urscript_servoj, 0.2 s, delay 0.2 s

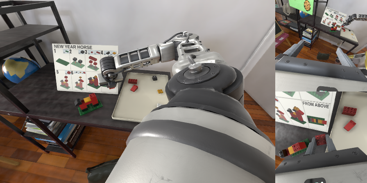R joints 62 78 -79 113 -134 73 86, 444 -436 122, 39 -36 -85, -67 -74 0, 31. L joints -29 47 57 107 124 -88 122, 318 401 276, 53 -78 -34, -82 -57 4, 110. Torso joints 395. Base. Head -62 43. Camera 80 -73 524, 35 -65 -68, -88 -48 0
servoj([1.0883, 1.3624, -1.3770, 1.9749, -2.3471, 1.2788, 1.5041]) # right
rq_move(184) # right
servoj([-0.4989, 0.8286, 0.9949, 1.8723, 2.1636, -1.5299, 2.1215]) # left
rq_move(0) # left
set_torso([0.395])
set_base([0.000, 0.000, 0.0000])
set_head([-1.0738, 0.7438])

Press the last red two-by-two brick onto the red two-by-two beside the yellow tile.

servoj([1.1230, 1.1234, -1.3562, 1.9055, -2.3668, 1.3297, 1.4016]) # right
rq_move(253) # right
servoj([-0.4991, 0.8284, 0.9962, 1.8734, 2.1644, -1.5302, 2.1222]) # left
set_base([0.000, 0.000, 0.0003])
